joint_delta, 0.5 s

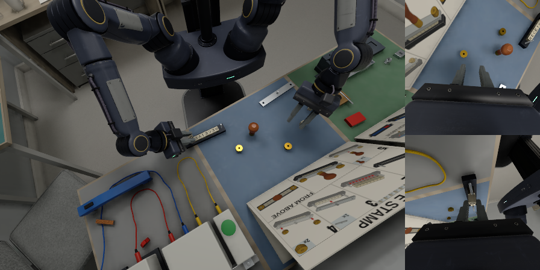R joints 7 38 -3 90 18 71 63, 454 -156 65, -26 60 -76, -96 -24 14, 17. L joints 3 23 -4 103 11 41 118, 496 199 98, 24 -40 -88, -72 -69 11, 32. Torso joints 440. Camera 734 -87 705, -40 -3 -92, 18 98 -12

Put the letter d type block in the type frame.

R500501497510502485503493
